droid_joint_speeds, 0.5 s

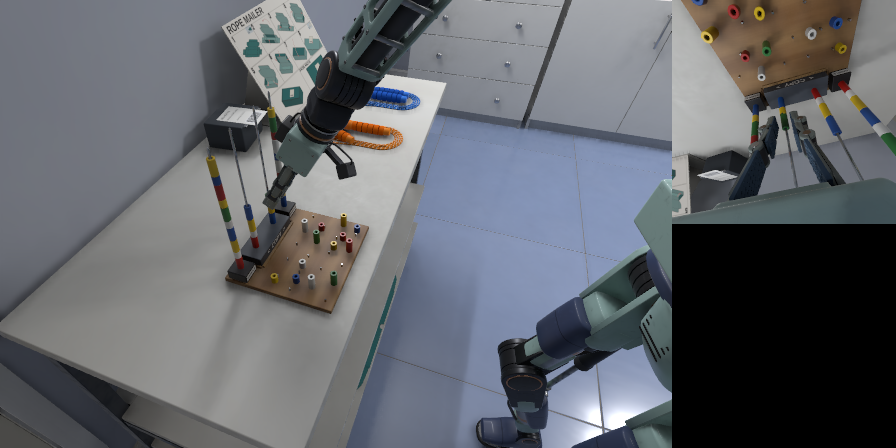R joints 11 51 -11 94 60 11 -58, 667 -204 892, 48 -11 -87, 24 97 1, 23. Torso joints 421. Camera 482 362 1379, 9 -71 -70, -99 -11 -1

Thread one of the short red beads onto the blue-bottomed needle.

[1.12, 0.01, 1.10, 0.40, -0.31, -0.39, -0.85, 0.83, 0.000]
